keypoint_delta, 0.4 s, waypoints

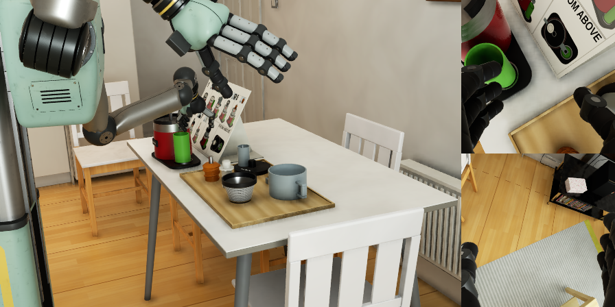R 22 151 877, 66 74 12, 56 -38 -74, 126, tips 0 -75 145, 23 74 147, 0 74 147, -23 74 147. L -141 507 2016, 10 80 59, 98 3 -20, 76, tips 0 48 145, 23 -46 147, 0 -46 146, -23 -46 147. Base. Camera 680, -1 30 96, 100 5 0

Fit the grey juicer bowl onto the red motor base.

R500500500500500500500500500 L541474460540499438583500512t500500500i500500500m500500500r500500500 B500500500
